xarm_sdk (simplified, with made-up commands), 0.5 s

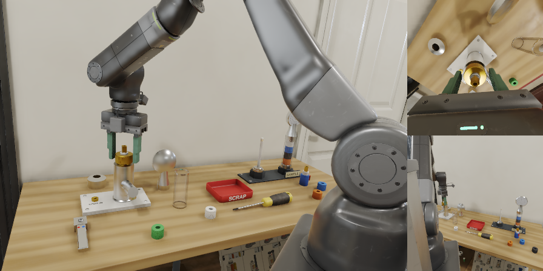R 640 -45 136, 0 0 -100, -96 -28 0, 60. Base. Camera 91 495 415, 48 -84 -26, -85 -51 8
arm.set_servo_cartesian([640.0, -45.0, 135.6, -179.9, -0.3, -73.6])
arm.set_gripper_position(464)
base.move(0.0, 0.0, 0.0)

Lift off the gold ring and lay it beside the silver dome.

arm.set_servo_cartesian([640.5, -44.9, 135.4, -179.7, 0.0, -133.6])
arm.set_gripper_position(155)
base.move(-0.1, 0.0, 0.0)
